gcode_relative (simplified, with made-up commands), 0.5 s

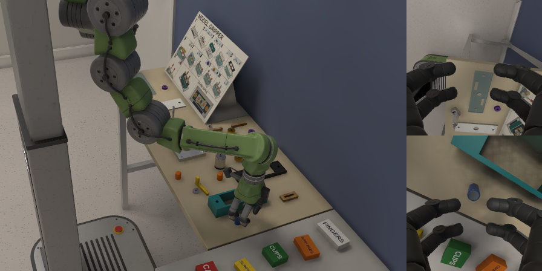R 361 -462 47, 0 1 -100, 86 50 0, 30, tips 18 -23 131, 18 23 131, -18 23 130, -18 -23 130. L 303 541 148, 0 0 -100, 99 12 0, 44, tips 18 30 131, 18 -30 131, -18 -30 131, -18 29 130. Base. Camera -224 -1238 1050, 38 70 -60, 90 -42 8

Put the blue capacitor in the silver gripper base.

T1 G91 G1 X-1.5 Y1.5 Z-11.0 A0.0 B0.0 C0.0 S29.9
T2 G91 G1 X0.0 Y0.0 Z0.0 A0.0 B0.0 C0.0 S43.9
